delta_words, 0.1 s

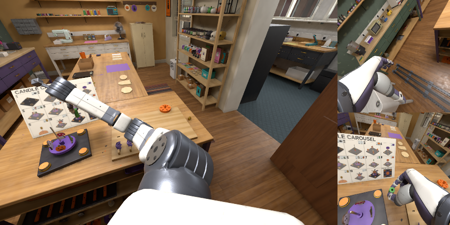R -475 400 548, -41 91 3, 7 0 100, 5, tips 17 32 124, 16 59 125, 7 45 63, -10 43 56, -22 42 51. L -549 330 -314, 0 100 0, 99 0 -16, 96, tips 15 12 123, 21 -106 124, 4 -106 125, -13 -107 122, -28 -104 102. Base. Head -81 37. Camera 631, 0 61 80, 100 0 0

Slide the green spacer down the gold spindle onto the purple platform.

R left 50 up 11 near 40 tipaway 0 close 5t501510497i501490497m500500500r500500500l501499501 L right 0 tipaway 0 E501500
